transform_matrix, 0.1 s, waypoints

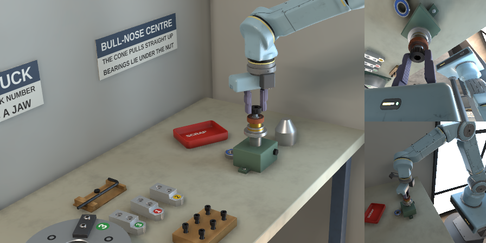R 550 -32 154, 0 0 -100, -57 -82 0, 28. Camera -92 1119 680, 56 -73 -39, -80 -59 -5
matrix: 0.821 -0.571 0.000 0.550 -0.571 -0.821 -0.001 -0.032 0.001 0.001 -1.000 0.154; gripper: 0.028

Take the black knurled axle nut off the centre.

matrix: 0.837 -0.548 0.004 0.550 -0.548 -0.837 -0.002 -0.032 0.004 0.000 -1.000 0.154; gripper: 0.002
